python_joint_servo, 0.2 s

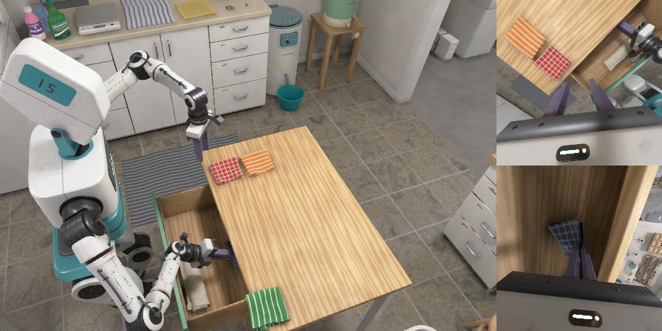R joints 25 50 -76 111 -22 -60 2, 484 -217 719, 82 0 -58, 58 0 82, 4. L joints 113 21 -99 89 111 -90 29, 464 69 1032, 0 0 -100, -60 -80 0, 51. Torso joints 346. Base. Camera 290 -924 2077, 23 63 -75, 94 -33 1
right.servo_j([0.442, 0.871, -1.333, 1.946, -0.379, -1.044, 0.037])
right.gripper.move(0.004)
left.servo_j([1.968, 0.371, -1.726, 1.549, 1.938, -1.573, 0.505])
left.gripper.move(0.051)
torso.move(0.346)
base.move(0.000, 0.000, 0.000)

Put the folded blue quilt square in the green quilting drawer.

right.servo_j([0.458, 0.897, -1.336, 2.000, -0.249, -1.071, -0.026])
right.gripper.move(0.006)
